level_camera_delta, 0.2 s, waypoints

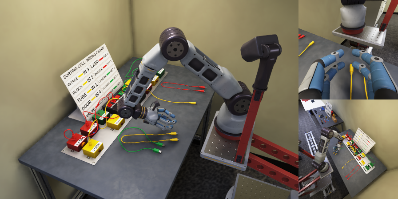R 96 843 945, 89 45 11, 11 3 -99, 18, tips 18 -17 146, 18 17 147, -18 18 146, -18 -17 147. Base. Camera 930, -1 60 80, 100 2 0

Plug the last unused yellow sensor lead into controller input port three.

R506521495498497496501t500500500i500500500m500500500r500499500 B500500500
